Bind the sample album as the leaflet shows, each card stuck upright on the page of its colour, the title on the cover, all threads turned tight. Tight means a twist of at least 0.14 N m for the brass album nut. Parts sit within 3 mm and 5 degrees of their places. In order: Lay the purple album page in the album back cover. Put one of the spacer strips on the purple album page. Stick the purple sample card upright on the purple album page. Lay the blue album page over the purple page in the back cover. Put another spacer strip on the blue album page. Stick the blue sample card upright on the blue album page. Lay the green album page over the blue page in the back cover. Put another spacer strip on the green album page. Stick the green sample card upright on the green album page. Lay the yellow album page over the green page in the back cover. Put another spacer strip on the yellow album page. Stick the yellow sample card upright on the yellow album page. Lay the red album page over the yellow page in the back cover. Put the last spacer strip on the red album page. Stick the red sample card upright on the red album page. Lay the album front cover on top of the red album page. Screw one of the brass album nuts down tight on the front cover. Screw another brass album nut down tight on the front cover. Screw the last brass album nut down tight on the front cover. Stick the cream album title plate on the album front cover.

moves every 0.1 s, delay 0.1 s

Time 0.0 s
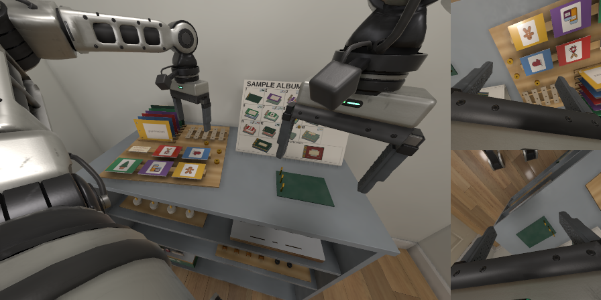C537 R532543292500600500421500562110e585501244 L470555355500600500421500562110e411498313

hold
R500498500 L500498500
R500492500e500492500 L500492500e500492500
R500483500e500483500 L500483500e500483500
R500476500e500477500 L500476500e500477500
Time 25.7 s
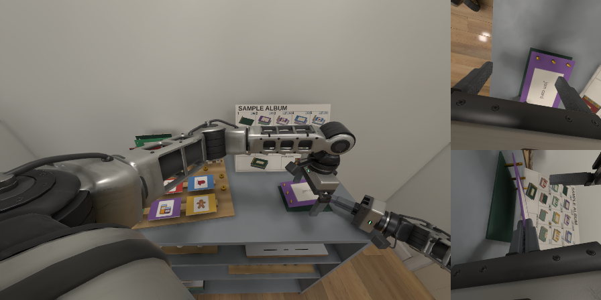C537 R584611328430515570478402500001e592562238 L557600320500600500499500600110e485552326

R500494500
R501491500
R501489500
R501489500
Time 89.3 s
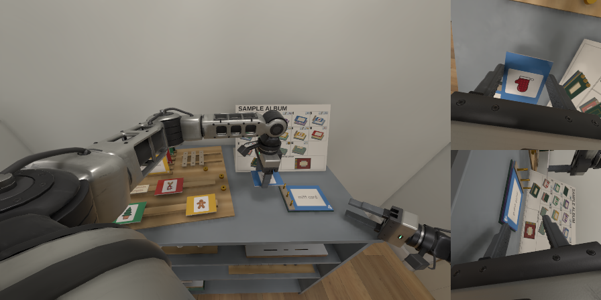C537 R594609317431521570472404501056e602555228 L534603341499600500495500600073e463549334

L559509492500502499500
L557512492500502499500
L551513493501502499500
L543512495501502499500
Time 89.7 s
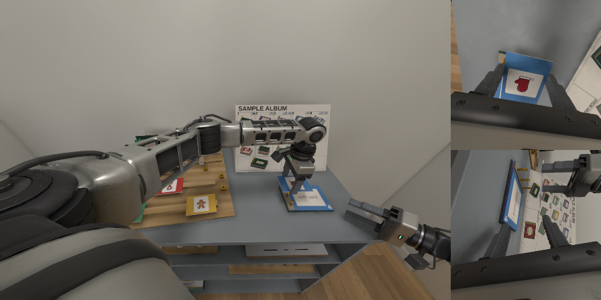C537 R594609317431521570472404501056e602555228 L560608337499600500498500600073e487550326

L531509497
L519506498
L508503500
hold
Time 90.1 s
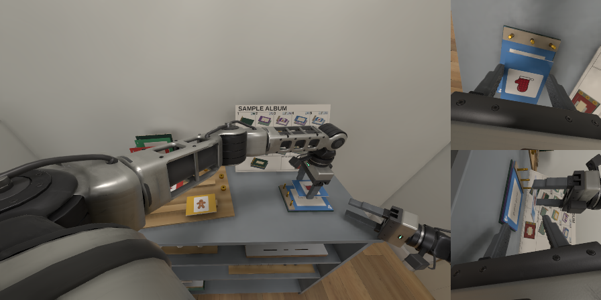C537 R594609317431521570472404501056e602555228 L567610336500600500499500600073e497550319

L500500501500501500500
hold
L500500500
L500501500
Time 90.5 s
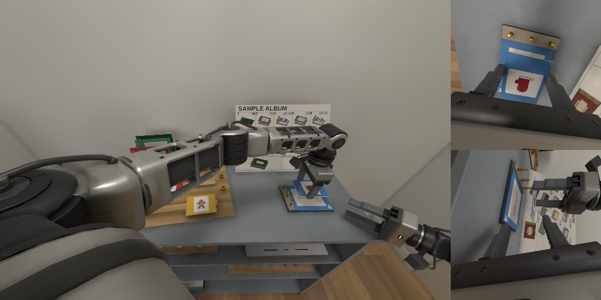C537 R594609317431521570472404501056e602555228 L567610336500600500500500600073e497550319

L501505500
L502510499
L504516499
L504520499500500501500
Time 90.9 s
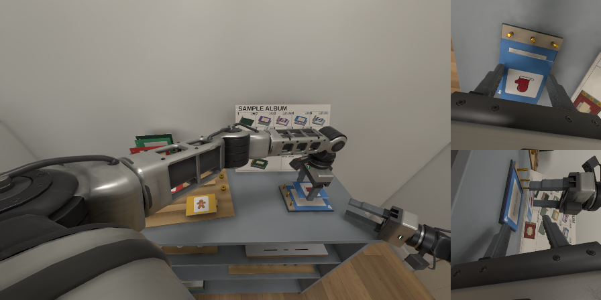C537 R594609317431521570472404501056e602555228 L568614336500600500500500600073e499551318

L503520499
L502518500
L501513501
L500509500
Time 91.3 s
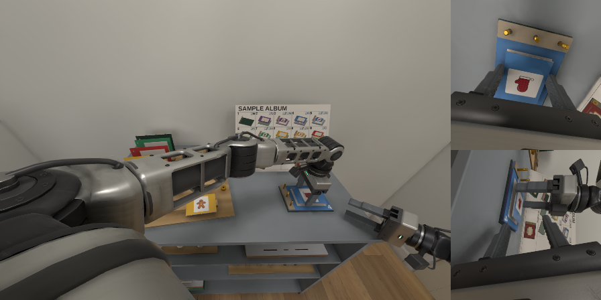C537 R594609317431521570472404501056e602555228 L569621336499600500500500600073e502554314

L500506500
L500505500
hold
hold
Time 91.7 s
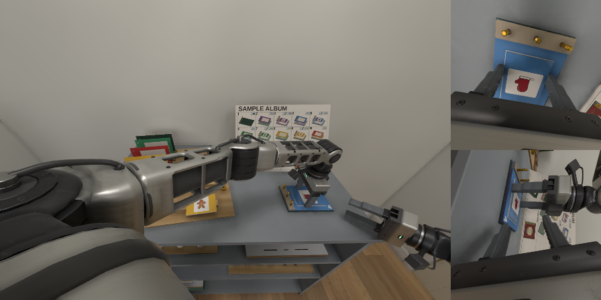C537 R594609317431521570472404501056e603555228 L569622336499600500500500600073e503555313

hold
L499503500
L499502500500499500514
hold
hold
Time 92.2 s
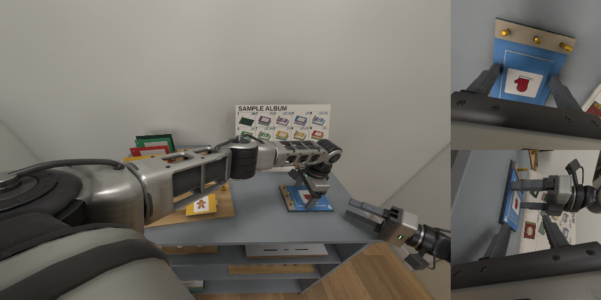C537 R594609317431521570472404501056e602555228 L569622336499600500499500600087e502555314

hold
L500501500
L500497500
L500493500500500500474
L505493500
L509497500500500500460
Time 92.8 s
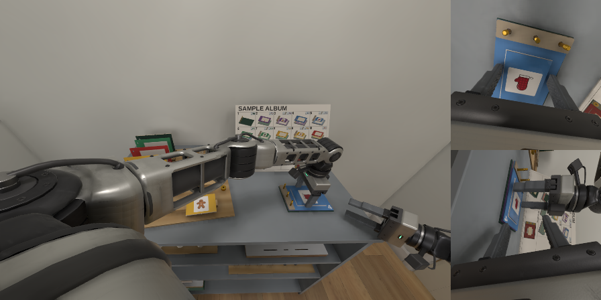C537 R594609317431521570472404501056e603555228 L570620336499600500499500600061e502554313

L507500499500500500475
L502502500
L500504501
L500506500
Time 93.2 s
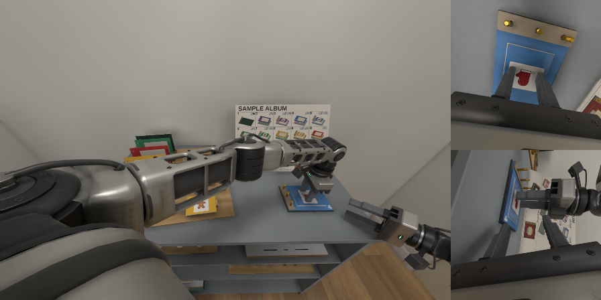C537 R594609317431521570472404501056e603555228 L571621336499600500499500600036e505553310

L500505499
L500504499
hold
hold
L500500499
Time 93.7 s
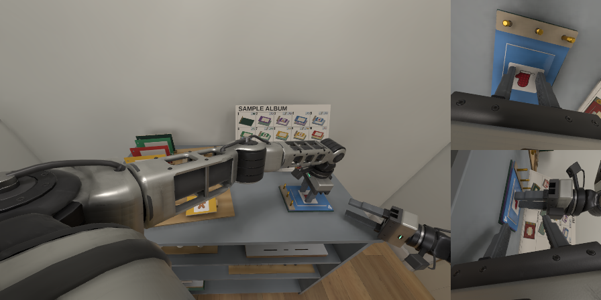C537 R594609317431521570472404501056e603555228 L572622336499600500499500600036e506553310

L500495499
L500489500
L499484501500500500487e497490508
L495477502
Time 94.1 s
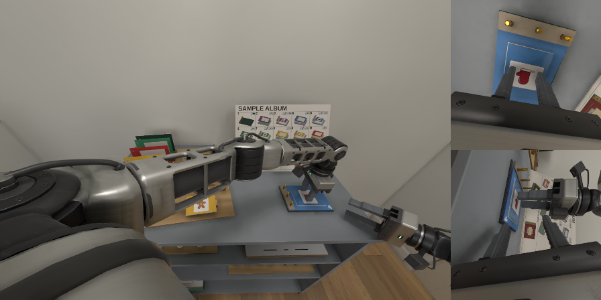C537 R594609317431521570472404501056e602555228 L571618335499600500499500600031e504552312

L488472504
L473474510
L459480515500499499500
L449484519
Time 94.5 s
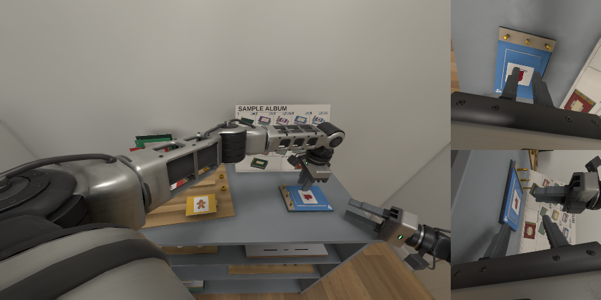C537 R593609317431521570472404501056e602555228 L561607339500600501498499600023e490549324

L446486519499499498500e441497528
L444487519499499498500e441494523
L444487519500499499500
L444487520500499499500
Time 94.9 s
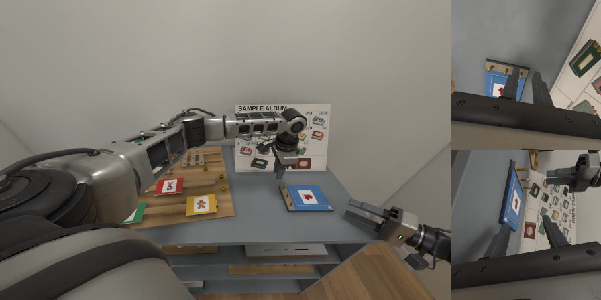C537 R594609317431521570472404501056e603555228 L535600348503600501497499600023e465547334

L445486520499499499500
L445486520499499499500
L445487520500499499500
L445488520500498499500
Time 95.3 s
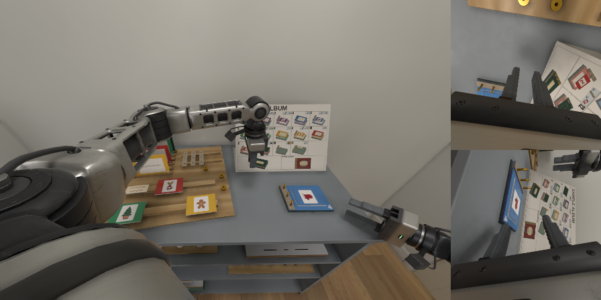C537 R594609317431521570472404501056e603555228 L514595356505600501495500600023e443544335

L445489520500498498500
L445490519e455489488
L445490519500499499500e458487486
L445491520500499499500
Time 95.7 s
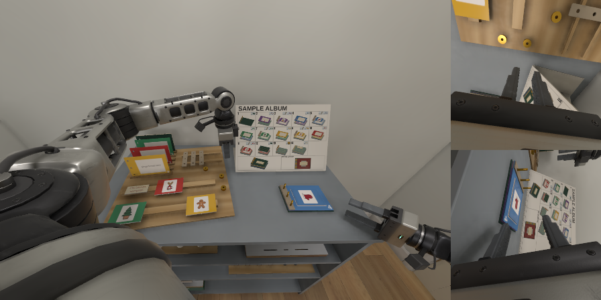C537 R594609317431521570472404501056e602555228 L491591364507600501493500600023e423540330

L445492520500499498500
L444492520500499498500
L444492520500499499500
L445492520500499499500
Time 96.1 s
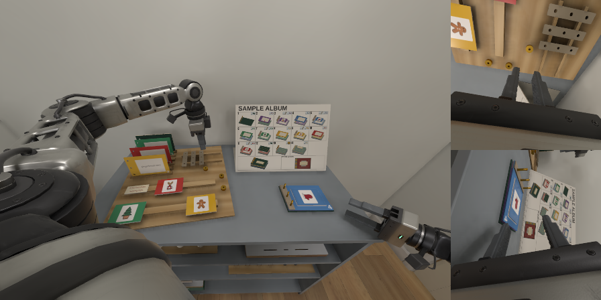C537 R594609317431521570472404501056e603555228 L464586374510599501492500600023e409537323

L445492520500499499500
L444492520500498499500
L444492520500498498500
L444492520
